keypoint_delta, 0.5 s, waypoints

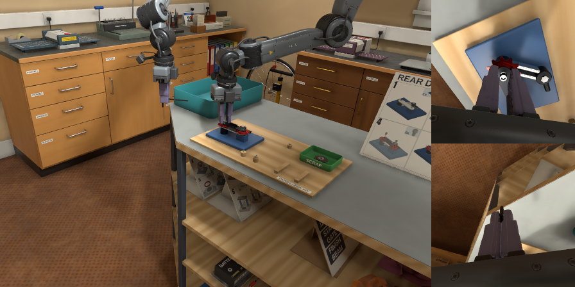R -162 417 1143, 0 100 0, 16 0 99, 4. L 51 469 1106, 0 100 0, 96 -1 27, 16. Base. Camera 1409, 2 46 89, 100 -4 0

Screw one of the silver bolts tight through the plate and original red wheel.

R500500500500499504499499495 L501500501486500504512500491 B500500500
